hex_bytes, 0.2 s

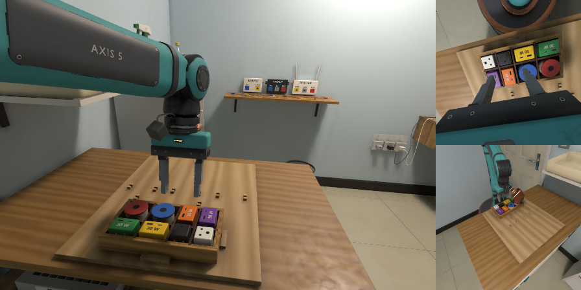R -70 265 407, -2 98 -18, -99 0 13, 59. Camera 402, 1 37 93, 100 -3 0

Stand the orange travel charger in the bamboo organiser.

8968307B580465080277B
